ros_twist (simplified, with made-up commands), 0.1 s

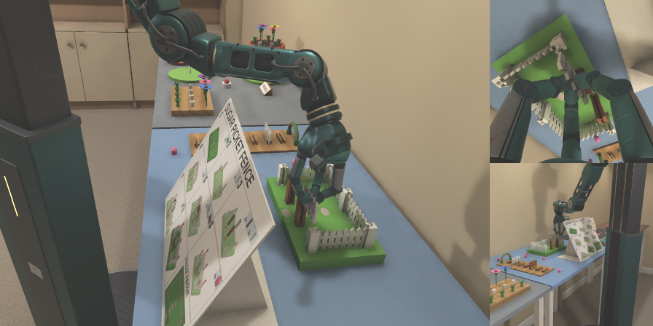R 121 -533 131, -4 3 -100, 33 94 1, 2, tips 0 -8 151, 11 6 152, -6 4 151. Base. Camera -477 -711 559, 75 42 -51, 52 -85 5

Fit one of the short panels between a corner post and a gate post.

twist: {linear: {x: -0.001, y: -0.007, z: -0.037}, angular: {x: 0.00, y: 0.00, z: 0.00}}
gripper: {position: 0.000}
thumb: {thumb_x: 0.000, thumb_y: 0.000, thumb_z: 0.000}
index: {index_x: 0.000, index_y: 0.000, index_z: 0.000}
middle: {middle_x: -0.010, middle_y: 0.000, middle_z: 0.001}
cmd_vel: {linear: {x: 0.000, y: 0.000}, angular: {z: 0.00}}
